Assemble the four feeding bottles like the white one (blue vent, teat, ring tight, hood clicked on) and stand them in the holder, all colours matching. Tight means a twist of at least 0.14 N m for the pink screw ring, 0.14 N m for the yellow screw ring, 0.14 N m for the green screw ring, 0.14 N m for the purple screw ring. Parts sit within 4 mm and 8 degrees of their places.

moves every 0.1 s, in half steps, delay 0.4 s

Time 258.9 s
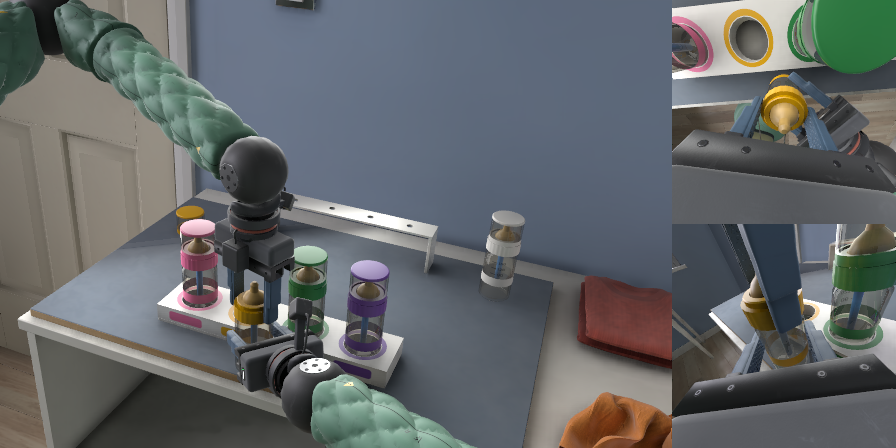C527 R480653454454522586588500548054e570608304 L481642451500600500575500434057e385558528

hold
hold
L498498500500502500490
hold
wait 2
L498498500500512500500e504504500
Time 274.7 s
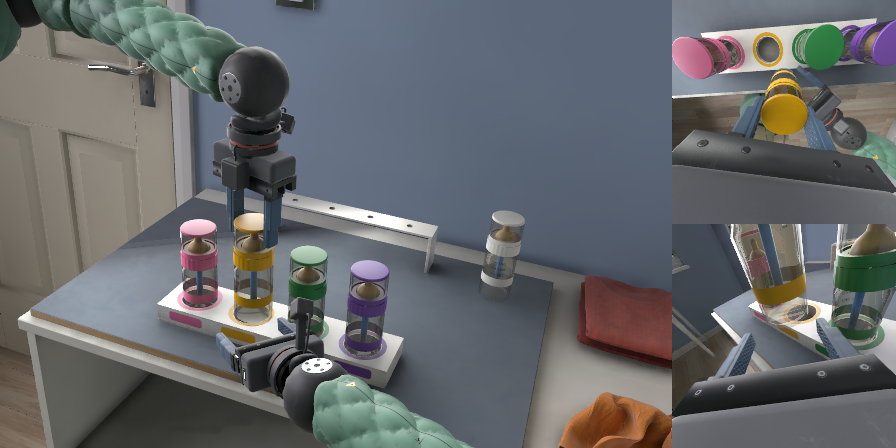C527 R480652453452522585587500549086e570609304 L480614458500600500581500442054e375547526

L495516520500490498500
L495510508500496498500
hold
hold
hold
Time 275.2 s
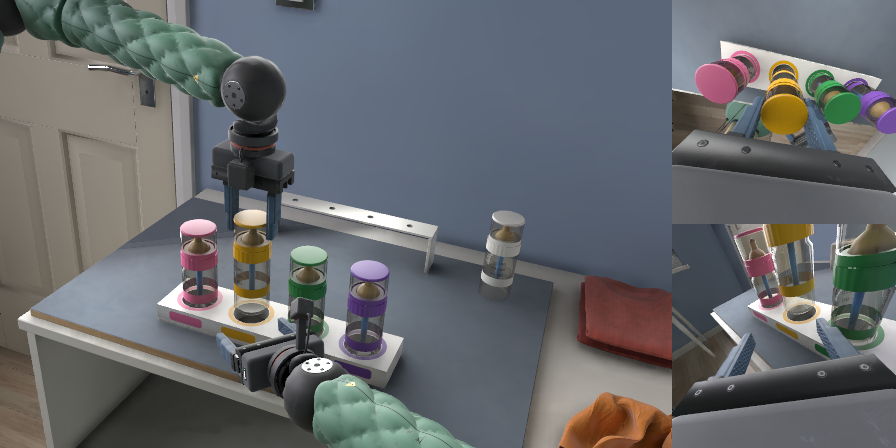C527 R480652454452522585587500549086e570609303 L477622473500600500594500465054e366551529

L498510500
L496522500
L494524500
L496512500
L498504500
hold
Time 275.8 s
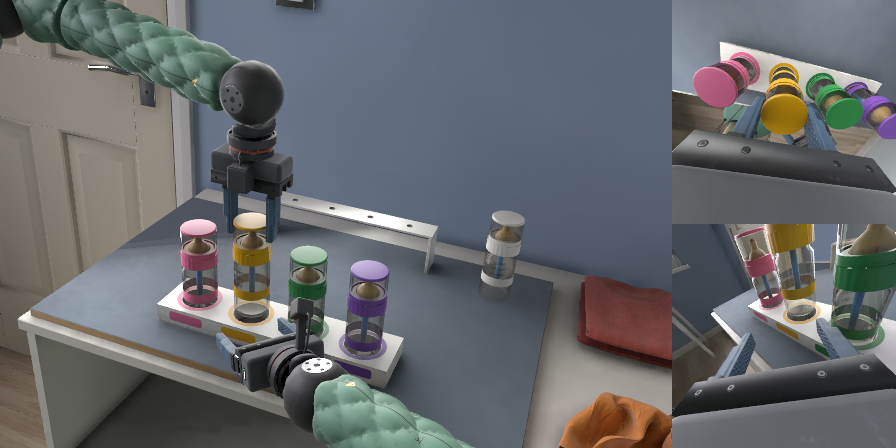C527 R480652454452522585587500549086e570609304 L477624474500600500594500465054e365553530

hold
hold
L496510500e508504501
L496520500
L498518500
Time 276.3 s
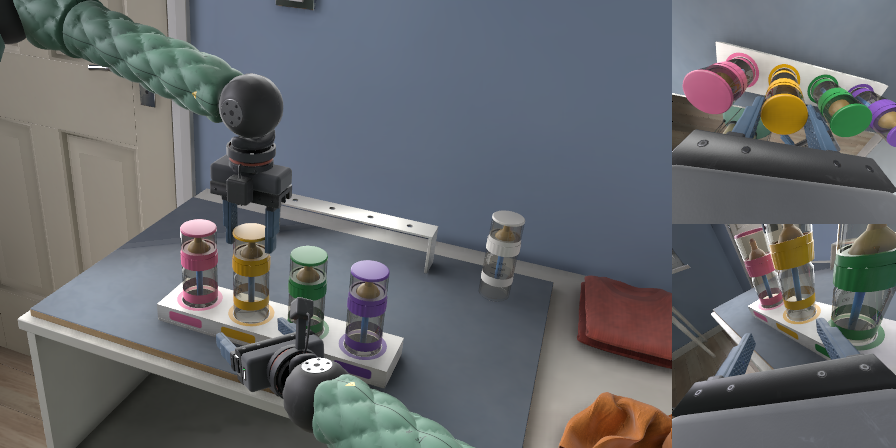C527 R480652454452522585587500549086e570609304 L477627474500600500594500465054e365555531

L498512500500500500517
hold
hold
hold
hold
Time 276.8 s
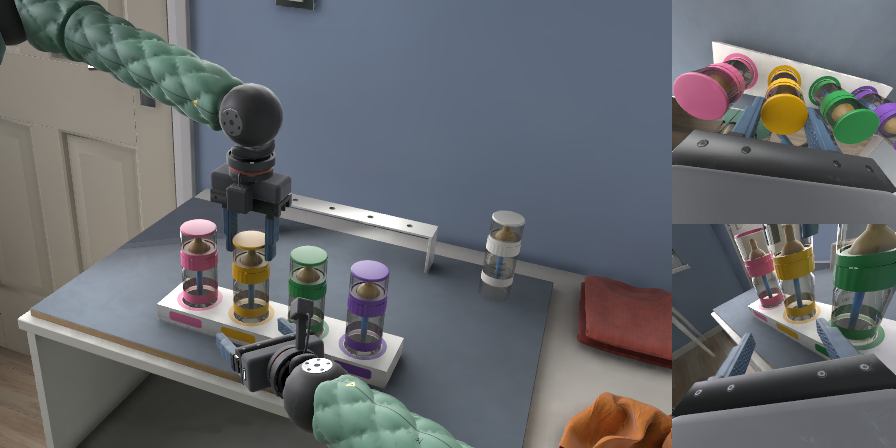C527 R480652454452522585587500549086e570609304 L477631474500600500594500465054e366556531

hold
R505490486 L498480500
R512480471 L498458498
R519474459 L498434496
R521472455 L501418490e503468486
R521474461 L510412479e515460481
R518476465 L516410467e530458478
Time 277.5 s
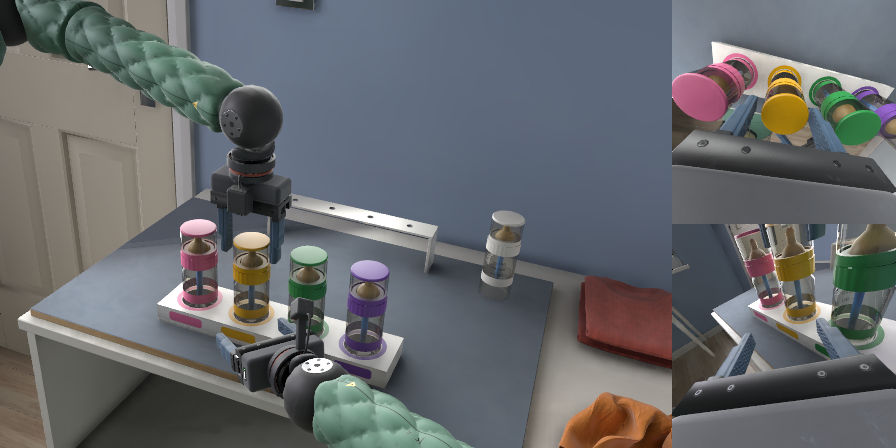C527 R480652454452522585587500549086e570608302 L477631474500600500594500465071e366556531

R512484477 L519424463e533466480
R507490488 L518436467e533470480
R500494496 L512452473
R498496498 L507466482
L503478490
